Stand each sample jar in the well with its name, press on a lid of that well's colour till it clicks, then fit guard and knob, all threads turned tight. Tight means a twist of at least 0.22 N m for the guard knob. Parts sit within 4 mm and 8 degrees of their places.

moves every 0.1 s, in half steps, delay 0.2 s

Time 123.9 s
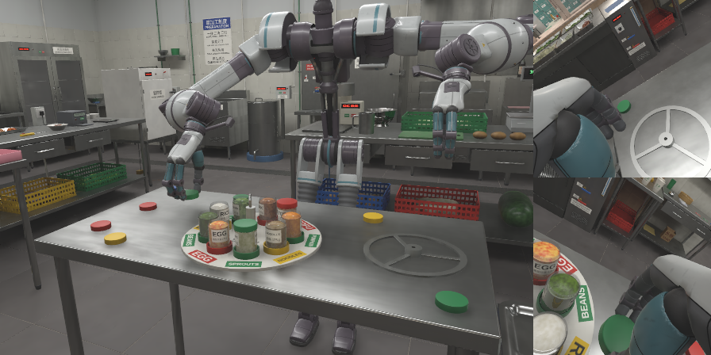C516 R445582527501600500444500417049t521520653i530589654m505588654e413539655 L608552501500600500537500593075t521490653i530394655m506394655e712480593

R541496439501536503500e558514405
R540500441501536503500
R538504447502534501500
R535506450499530502500
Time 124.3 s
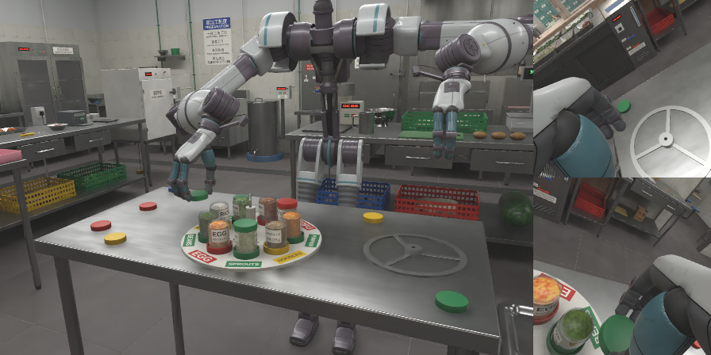C516 R453581515501600500424501436049t521520653i530589654m505588654e425543636 L608552501500600500537500593075t521490653i530394655m506394655e712480593

R527516462499522502500
R519522476501516503500
R507516488
hold
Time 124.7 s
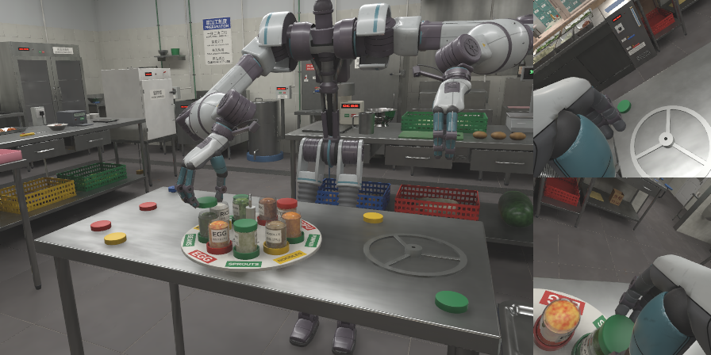C516 R459583506500600501413500450049t521520653i530589654m505588654e436545624 L608552501500600500537500593075t521490653i530394655m506394655e712480593

hold
hold
R501504503
R502508505
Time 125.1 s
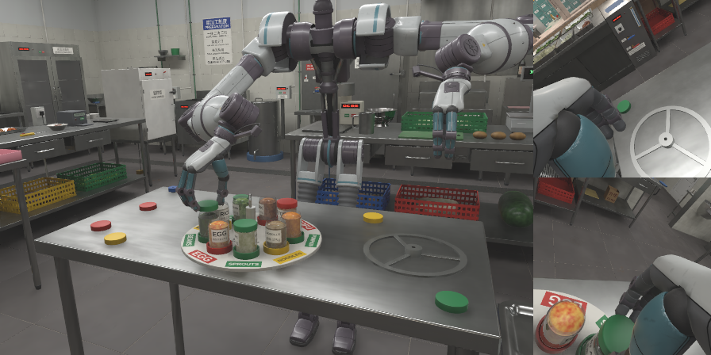C516 R459584506500600501413500451049t521520653i530589654m505588654e437545624 L608552501500600500537500593075t521490653i530394655m506394655e712480593

R502512505
R503516503
R501518503
R499518502
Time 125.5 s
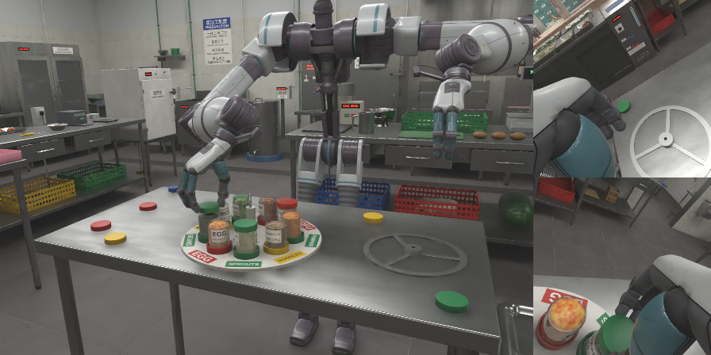C516 R460586507500600501413500451049t521520653i530589654m505588654e437547625 L608552501500600500537500593075t521490653i530394655m506394655e712480593

R500514500
R500512500e497498501
R500508500
hold
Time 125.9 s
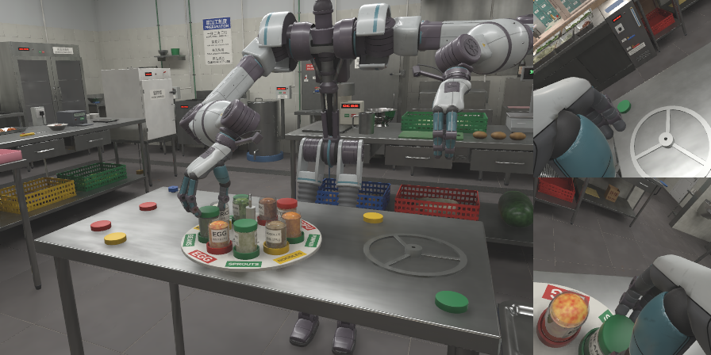C516 R460589507499600501413500451049t521520653i530589654m505588654e437547625 L608552501500600500537500593075t521490653i530394655m506394655e712480593

hold
R500512500
R500520500
R500526500
R500532500
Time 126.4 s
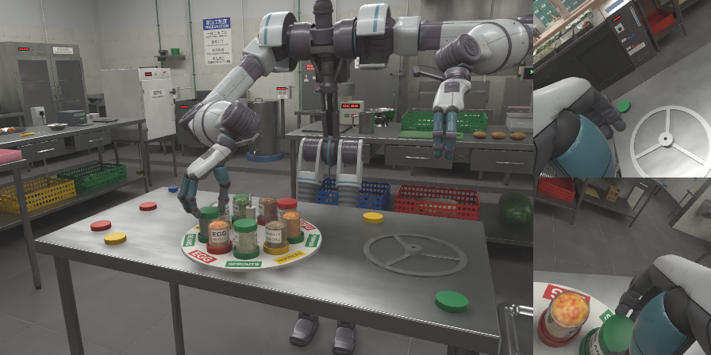C516 R460589507499600500413500451049t521520653i530589654m505588654e437547625 L608552502500600500537500593075t521490653i530394655m506394655e712480593

R500532500501500498500
R500534500
hold
R502530501
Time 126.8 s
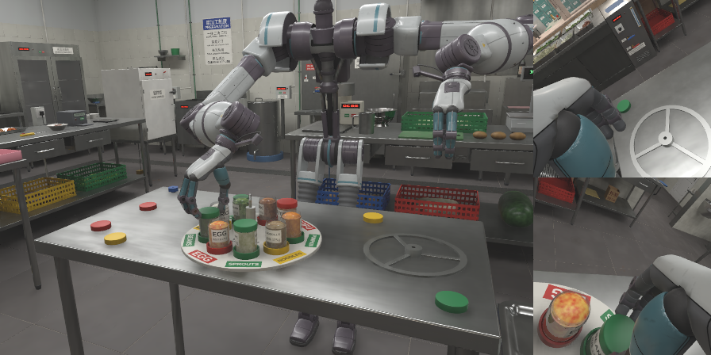C516 R460590507500600499413500451048t520520653i530588654m505588654e438547626 L608552502500600500537500593075t521490653i530394655m506394655e712480593

R502520501
R500508500
R500498500
R502490501
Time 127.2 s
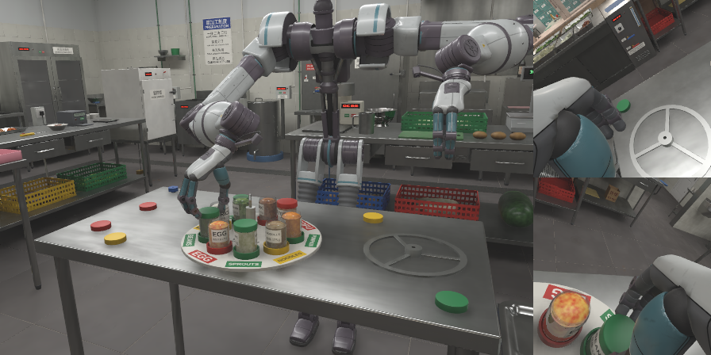C516 R460590507500600500413500451049t520520653i530589654m505588654e437548626 L608552502500600500537500593075t521490653i530394655m506394655e712480593

R502486501
R500486500
R500492500
hold
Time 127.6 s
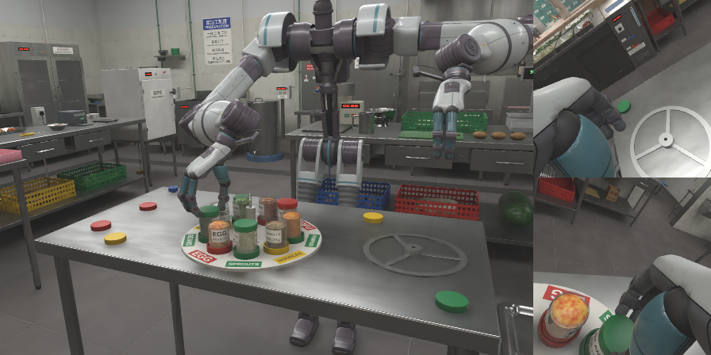C516 R460587507500600500413500451049t521520653i530589654m505589654e437547625 L608551501500600500537500593075t521490653i530394655m506394655e712480593

hold
R500508500t503528494i499482496m501490497
R502514501t501510499i500494499m500496499
R501514503t500499500i500501500m500501500
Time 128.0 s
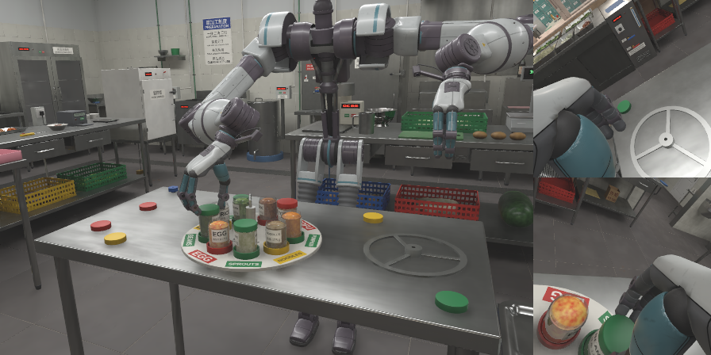C516 R460588507500600500413500451049t521520653i530589654m505589655e437547625 L608552501500600500537500593075t521490653i530394655m506394655e712480593

hold
Ri500501500m500501500
R500500500t499500500m500501500
R500496500t500498500i500502500m500503500
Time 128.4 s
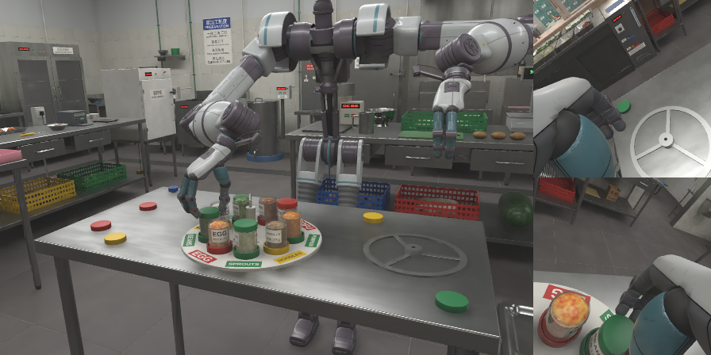C516 R460589507500600500413500451053t521517653i531591655m505590655e437548626 L608552501500600500537500593075t521490653i530394655m506394655e712480593

R500490500t500495500i500507500m500509500e494490498
R500480504500498500500t501493500i499512500m500511500e489488500
R502470512500496500500t501493500i499512500m500511500
R505468528502488501500t500492500i499511500m500510500
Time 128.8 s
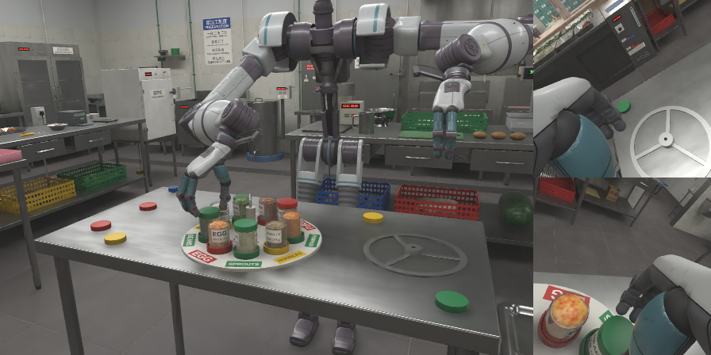C516 R460586507500600500413500450065t521513653i530598655m505598655e436546625 L608551501500600500537500593075t521490653i530394655m506394655e712480593

R508466543500480500500t500495500i500507500m501508500
R509476560500472500500
R512490575501466498500e446496570
R512498579501464498500e443492578
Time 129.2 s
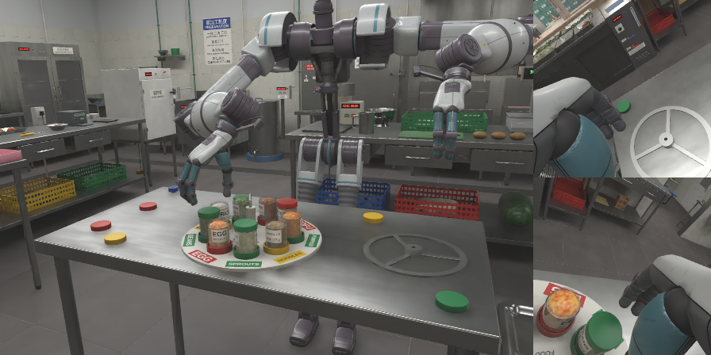C516 R462580515499600500421499439082t521506653i530609655m506609655e430545633 L608552501500600500537500593075t521490653i530394655m506394655e712480593

R512500579501464498500e446490581
R514502580503462499500t500501500e450486581
R514504580503462499500e452482582
R514506580501462498500e453480584
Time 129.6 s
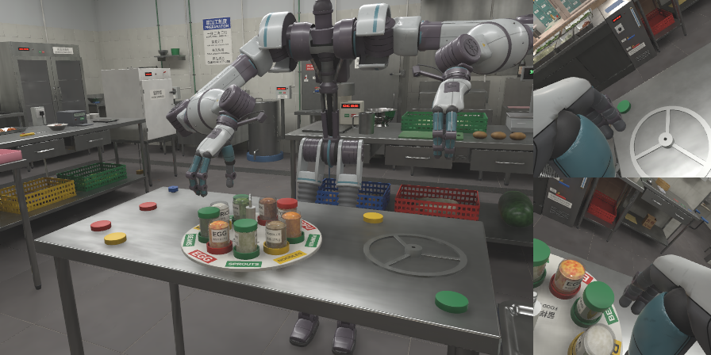C516 R464579532499600500439499420083t521506653i530609655m506610655e418543649 L608552501500600500537500593075t521490653i530394655m506394655e712480593

R514508580501462498500e457476586
R514508580501464498500e460470583
R514508580501464498500e460464583
R513514582501462498500
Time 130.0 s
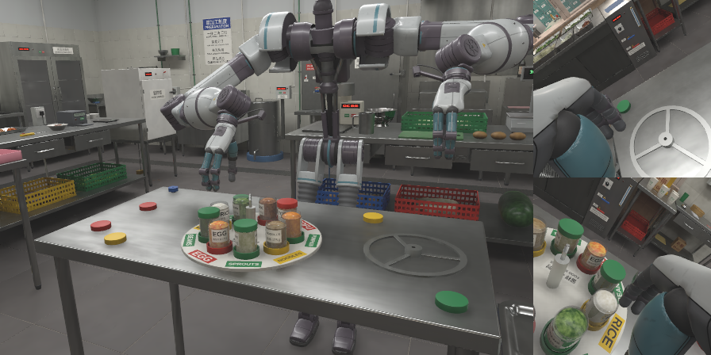C516 R467580549499600499463499407082t521507653i530609655m506610655e409538667 L608551501500600500537501593075t521490653i530394655m506394655e712480593

R512516579501462498500
R512518579501464498500
R514526580503464499500
R514530580503462499500
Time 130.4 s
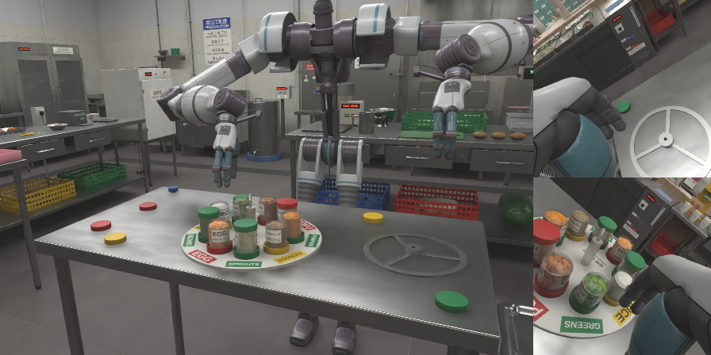C516 R470583565499600499489499401082t521507653i530609655m506610655e402530684 L608552501500600500537500593075t521490653i530394655m506394655e712480593

R514530580501462498500
R512530579501462498500
R512530579502464496500
R512532575502466496500
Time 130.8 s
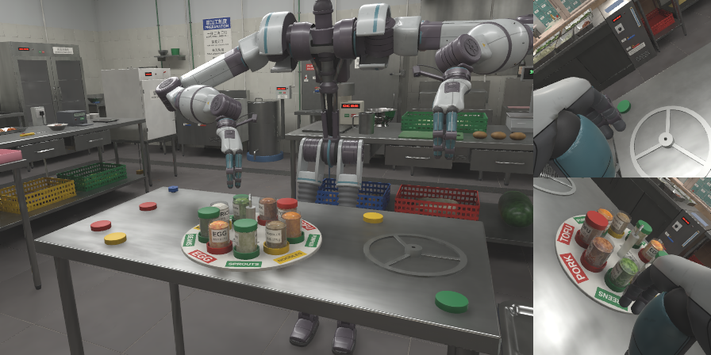C516 R473589582499600499517500401082t521507653i530609655m506610655e398521699 L608552501500600500537500593075t521490653i530394655m506394655e712480593

R510534567501468498500
R507536549503476499500
R503532529503486499500
R501520513
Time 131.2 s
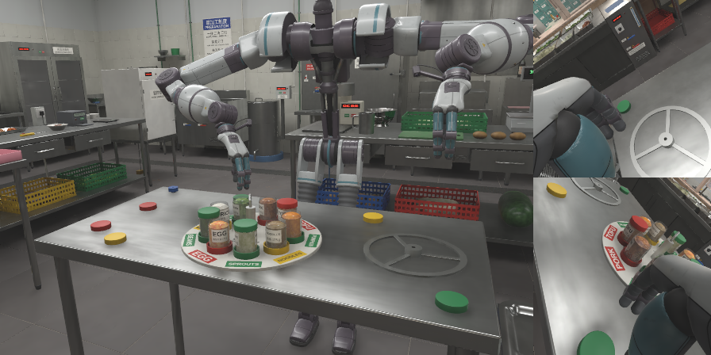C516 R475596596500600500538500408082t521507653i530609655m506610655e396513708 L608552501500600500537500593075t521490653i530394655m506394655e712480593

R501508503500498500500
hold
R500500500
R500502500t500502500i500499500m500498500
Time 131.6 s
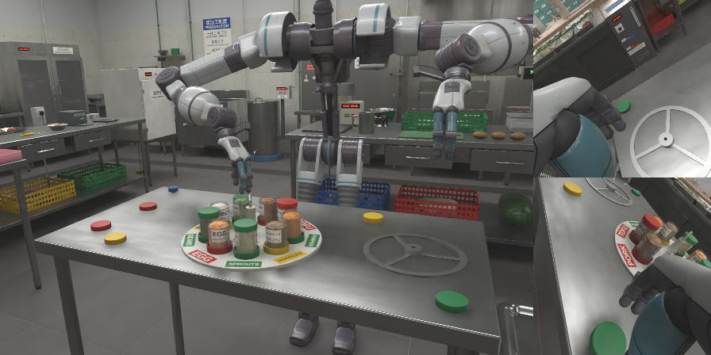C516 R475598598500600500541500409082t521507653i530609655m506610655e396513708 L608552501500600500537500593075t521490653i530394655m506394655e712480593

R500510500t500505500i500496500m500495500e498498495
R501520498
R501528498t500505500i500496500m500495500
R500534500t500504500i500495500m500495500
R499534502t500504500m500495500
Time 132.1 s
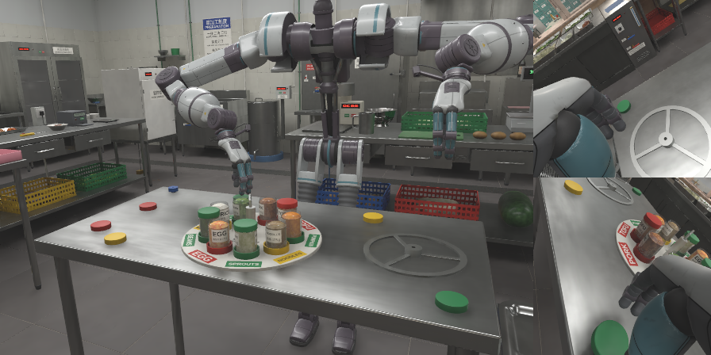C516 R475601598500600500541500409074t521511653i530606655m506605655e396514707 L608552501500600500537500593075t521490653i530394655m506394655e712480593

R499530502t500504500i500495500m500495500
R500520500t500504500i500495500m499495500
R501512498t500504500i500495500m499494500
R500508500t500504500i500495500m500494500
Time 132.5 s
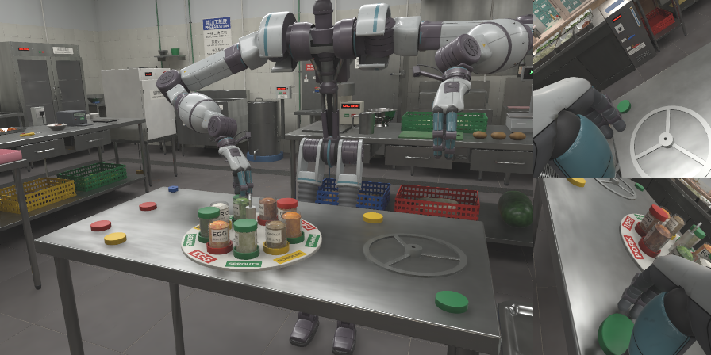C516 R475608598500600500541500409064t521516653i530600655m506599655e397517707 L608552501500600500537500593075t521490653i530394655m506394655e712480593

Rt500504500i500495500m500494500
Ri500495500m500494500
Rt500505500i500495500m500494500
Rt501500500i500494500m500499500
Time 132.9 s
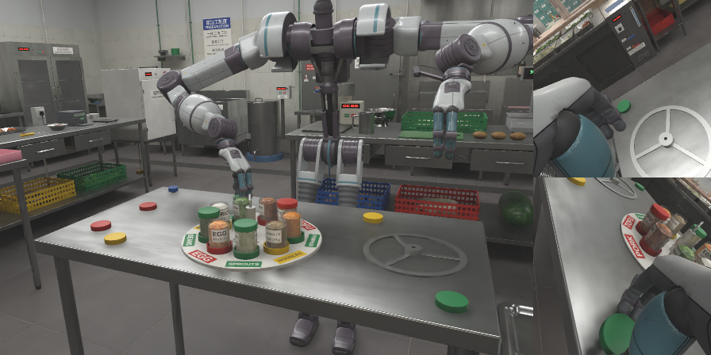C516 R476608598500600500541500409057t521518653i530596655m506592655e397517707 L608552501500600500537500593075t521490653i530394655m506394655e712480593

hold
Ri500494500
Rt500501500i500494500
Ri500494500
Ri500493500
Rt500502500i500497500m500499500
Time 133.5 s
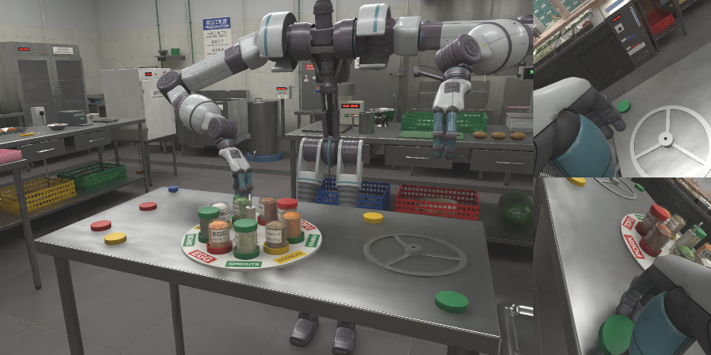C516 R476608597501600499541499409054t521517653i530591656m506591655e397517707 L608552501500600500537500593075t521490653i530394655m506394655e712480593

R497504503t501515499i500490498m500495499
R497500501t502528495i500481495m500491497
R499488497t503538491i500475493m501487496
R501472487
R503454468500502500500t503537491i499475493m501487496
R507446449500504500500
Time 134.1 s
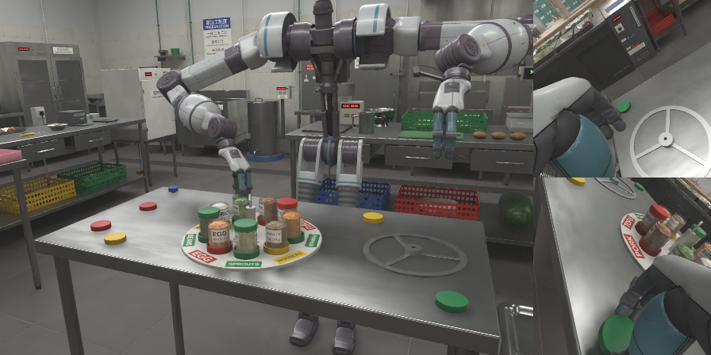C516 R475606597500600500541500409049t521520653i531589655m506589654e397517707 L608552501500600500537500593075t521490653i530394655m506394655e712480593

R508444430500504500500
R508444414500506500500
R508444410500506500500
R509444408500506500500
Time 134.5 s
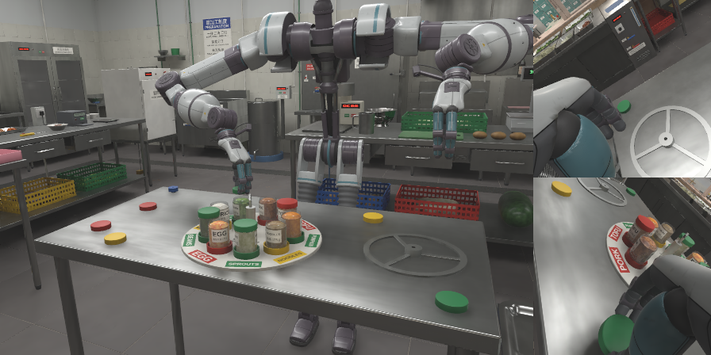C516 R477595585500600500538500408049t522520653i530589655m506589654e397520696 L608552501500600500537500593075t521490653i530394655m506394655e712480593

R509448408500506500500e510518415
R510456406500506500500
R510470400499506502500
R511486398499506502500
